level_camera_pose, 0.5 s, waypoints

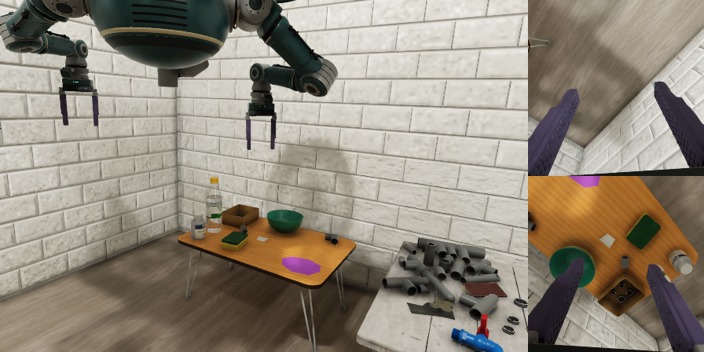R -5 139 1087, 3 100 5, -99 4 -16, 67. L -604 87 1113, 0 100 0, -97 0 -22, 80. Camera 776, 1 22 98, 100 -4 0
R499535522503600505401504484067 L349522528500600500403500478080

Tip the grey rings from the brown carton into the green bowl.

R497522570522589541405510529032
